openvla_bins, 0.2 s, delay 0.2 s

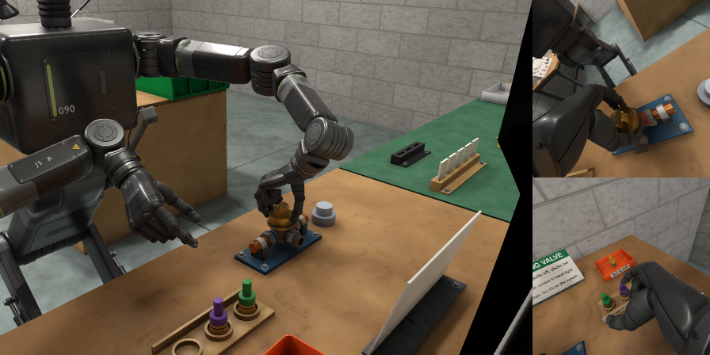R -126 87 790, 75 58 31, 6 41 -91, 45, tips 15 6 124, 15 88 126, 6 44 74, -10 41 66, -21 39 60. L 32 78 999, -3 92 39, 83 24 -50, 46, tips 16 -16 124, 24 -77 125, 6 -77 125, -10 -42 56, -22 -42 51. Base. Camera 563, 2 -91 -40

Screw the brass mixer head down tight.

128 128 128 128 128 128 118 128 128 128 128 128 128 128 128 128 128 128 128 128 128 128 128 128 129 128 128 128 84 128 128 128 128 128 128 128 128 128 128 128 128 128 128 128 128 128 128
